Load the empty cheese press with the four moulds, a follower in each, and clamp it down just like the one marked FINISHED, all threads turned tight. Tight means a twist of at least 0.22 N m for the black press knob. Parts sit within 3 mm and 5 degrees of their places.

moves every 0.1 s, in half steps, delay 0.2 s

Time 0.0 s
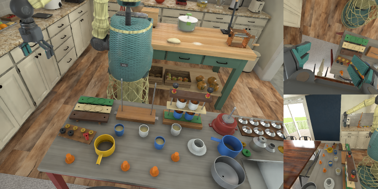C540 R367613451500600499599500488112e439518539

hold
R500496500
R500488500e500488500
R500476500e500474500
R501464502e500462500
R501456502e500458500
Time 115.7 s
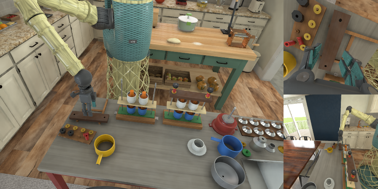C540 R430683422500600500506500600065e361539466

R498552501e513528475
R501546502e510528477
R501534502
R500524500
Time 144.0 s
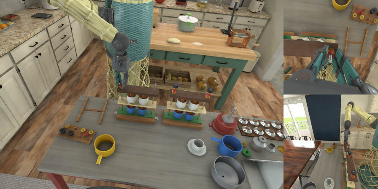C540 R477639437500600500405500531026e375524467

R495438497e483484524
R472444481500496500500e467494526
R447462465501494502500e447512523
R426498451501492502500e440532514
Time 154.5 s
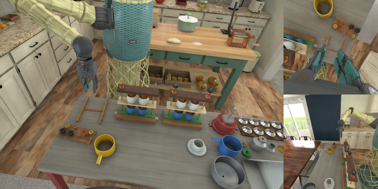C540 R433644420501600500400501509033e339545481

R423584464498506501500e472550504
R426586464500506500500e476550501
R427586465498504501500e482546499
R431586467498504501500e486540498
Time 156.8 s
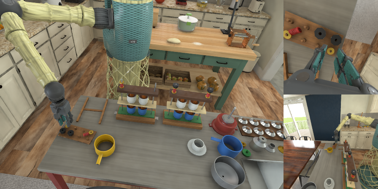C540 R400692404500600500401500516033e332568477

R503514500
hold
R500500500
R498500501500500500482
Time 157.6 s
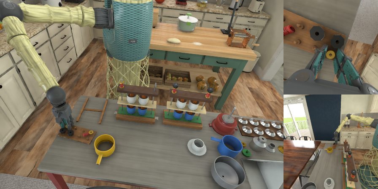C540 R400699404500600500401500516021e333571475

hold
hold
R501484502
R503464500
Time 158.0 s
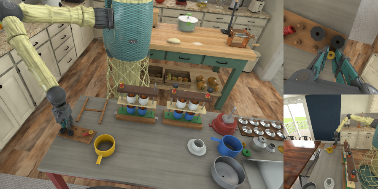C540 R400699404500600500401500516021e333570475

R510440503
R522424506499500498500e489476521
R546410510500500497500e495472517
R568404515e509462505
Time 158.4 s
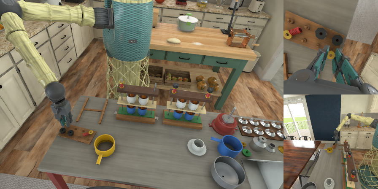C540 R402687404501600499401501516021e331566479

R588410518502500499500e524456492
R600420521500500497500
R606430521
R610436523500500497500e549458469
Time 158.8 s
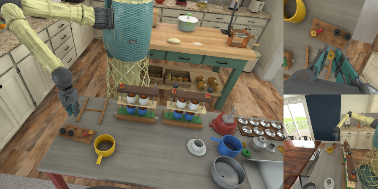C540 R419668408502600499401502516021e336557478

R613442524500500497500
R613446524499500496500
R614446525e565458467
R614448525502500496500e568462467
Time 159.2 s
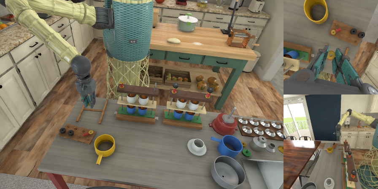C540 R442656413504600499401504516021e348547471

R614446522502500496500e571460470
R613444521499500496500e569462474
R610444523499500496500
R607444523499500496500
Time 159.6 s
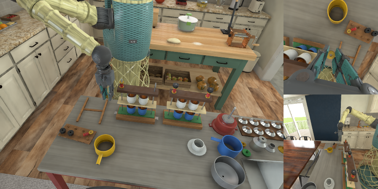C540 R467644418506600499402506516021e363538464

R605444524501500494500e570466483
R608448527501500494500e570470483
R610456533501500494500e576472484
R612462539498500494500e580472486
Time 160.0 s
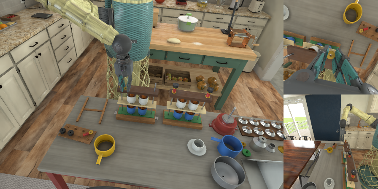C540 R490632423508600499402509516021e379530460

R609474545498500494500e581476487
R603486547e580480488
R587496543501500494500
R571500536501500494500
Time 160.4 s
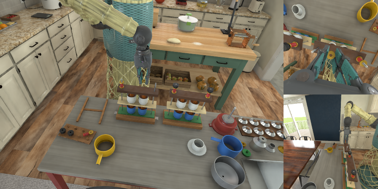C540 R513627432511599498402512516021e398524457

R547500524501500494500
R527502515499500496500
R512502506
R504500502
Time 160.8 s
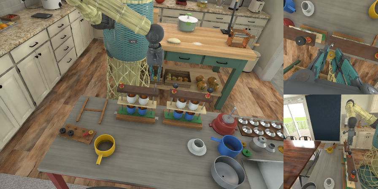C540 R524627438514599498402515516021e407523457

hold
hold
hold
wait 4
R500502490
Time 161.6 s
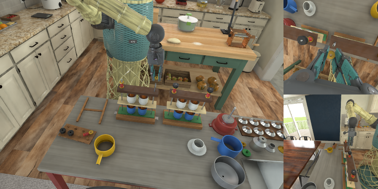C540 R525627438515599497403515516021e407523457

R497504480
R495510471
R495514471
R496516482
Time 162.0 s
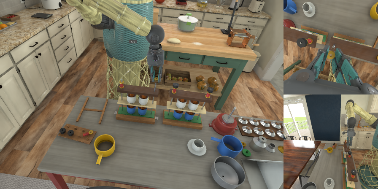C540 R524628434515599498402515516021e407524456

R501514494e498512491
R501514502
R501514502
R498520501
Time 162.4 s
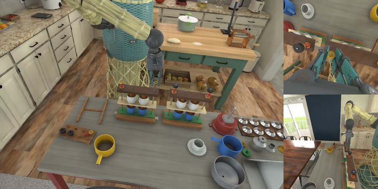C540 R524631432515599498402515516021e407527454

R497524502
R497526502
R498526501
R498526501502500509500
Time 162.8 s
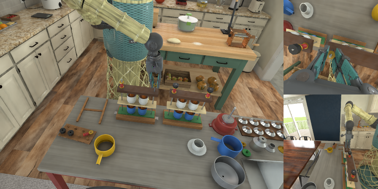C540 R524636432516599497403516516021e407528453

R501524502502500516500
R503524500503500520500
R503524500503500520500
R503520500501500514500
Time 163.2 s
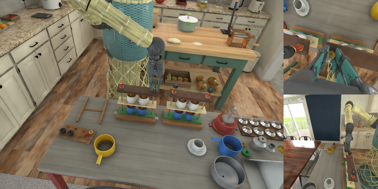C540 R524641432506600499402506517021e415528451

R503516500501500507512
R501510502
hold
hold
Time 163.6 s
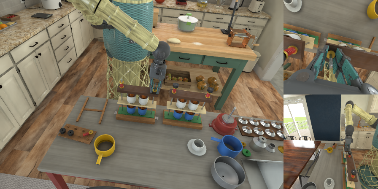C540 R524644432499600500401499517031e421529451

hold
hold
R500484500e487502500
R500466500e484494505
R500442500
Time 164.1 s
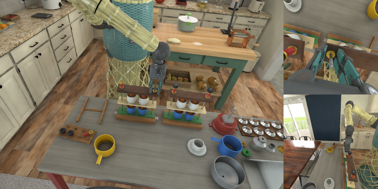C540 R524643432499600500401499517033e420529451

R499424498
R489420489502504499500
R474434477502510499500
R446462461503518495500e437498511
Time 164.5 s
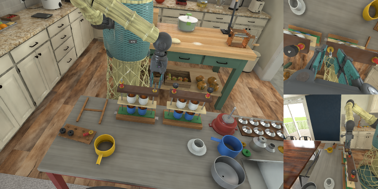C540 R523629431500600500402500518033e416523455

R423492451504524492500e416516503
R407516443505528491500e402528501
R398528440507530489490e401534504
R396534442509530488500e398542506
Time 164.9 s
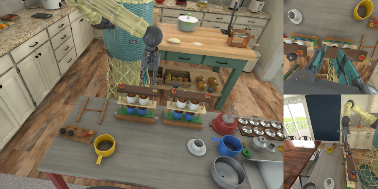C540 R511625423504600502405504531033e404524456

R396534442509530488500e402546508
R396536442510530490500e407548512
R397538443511530489500e411550513
R398542448513528487500e411558513
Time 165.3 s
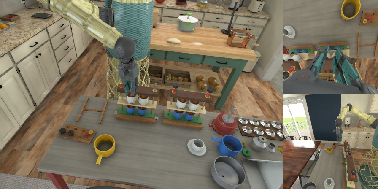C540 R486633408515599507416509554023e378535458

R400546454515526483500e413566515
R402552460516526482500e412574518
R404558466520524480500
R407562469520522477500
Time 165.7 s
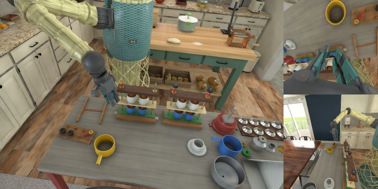C540 R464643398529595514431511571023e359549461

R409566475522520476500
R412566478523518474500
R413568479525518473500
R413570479525518473500
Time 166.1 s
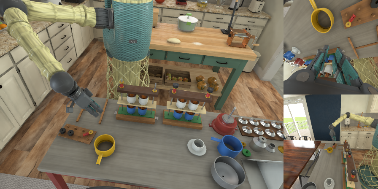C540 R444657392548584523444510582023e344567466

R417570481526516475500
R429574484524512476500e482582504
R445576488522510476500
R464574493517506479500
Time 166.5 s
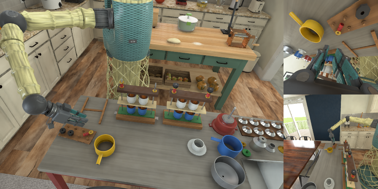C540 R427672388567568531455503589023e337584468

R482564496512504483500
R494544499507502489500
R500526500
R501510502502500499500
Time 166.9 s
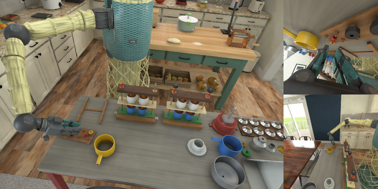C540 R421686387576555535459500591023e339596466

R502504503
R501502502
hold
hold
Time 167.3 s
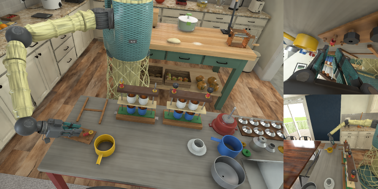C540 R421688387576554535459499591023e340598465

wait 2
R507504502
R514512505
R520520510
R523524510
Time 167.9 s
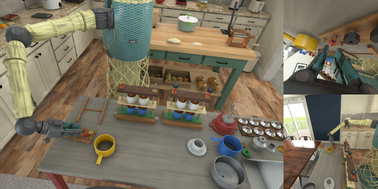C540 R422688387576555535459499591023e340598465

R520522510
R516518508
R513514507
R512510506
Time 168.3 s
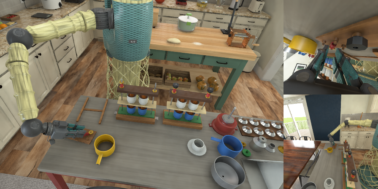C540 R426693389576554535458499591023e342600463

R509508505
R508508504
hold
hold
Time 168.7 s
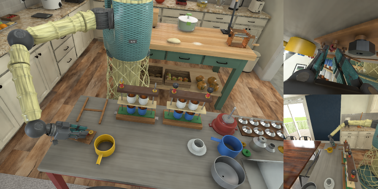C540 R428696390576555535459499591023e342601463

R500498500499500498488
hold
hold
hold
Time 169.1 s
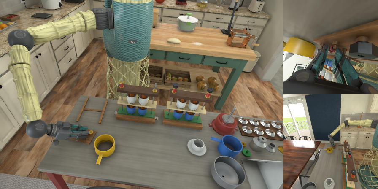C540 R428696390577554535458500591016e342601463

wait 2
R497488500
R493472498500500503500
R490448497498500507500
R492426496493500511500
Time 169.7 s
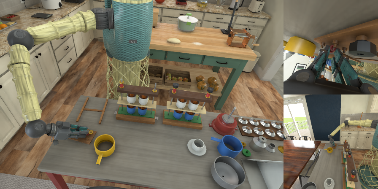C540 R427694390576555535459500591016e341600464

R507408499487498515500
R525400503480496520500e482428522
R555404512473492527500e492422516
R576412519465490530500
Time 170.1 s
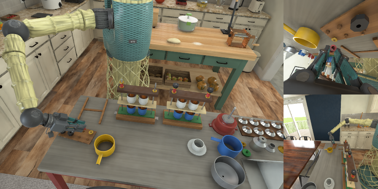C540 R428676389569566530458504590016e337587468

R590418524463486531500
R593418524463486531500
R594418526463484531500
R592418527465484533500
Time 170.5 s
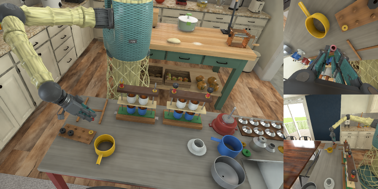C540 R446658394550585515448516584016e341566468

R591420525466484534500e586380486
R593420524467482536500e601378490
R594420526468482537500e616376493
R592422527470482536500
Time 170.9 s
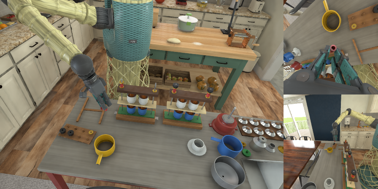C540 R463643398530596498435522573016e353547466

R593428534472484535500
R595436543473484534500e639396516
R596448552476484531500e638412521
R597460559478484527500e637424525
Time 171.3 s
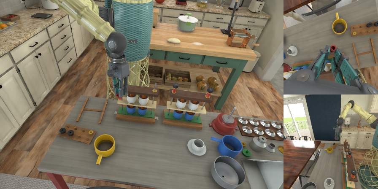C540 R485626406502597476420516558016e387516467

R593472564480486523500e632436529
R590482572482488519500e626446531
R587494579484488515500e619458532
R583502580487490513500e611468532
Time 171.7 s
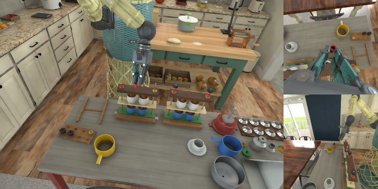C540 R505619420488591461412508547016e416501474

R580506580490490510500e607476533
R575510576489492509500e601482532
R562514566491492507500e589488527
R547518550494494505500e570496519
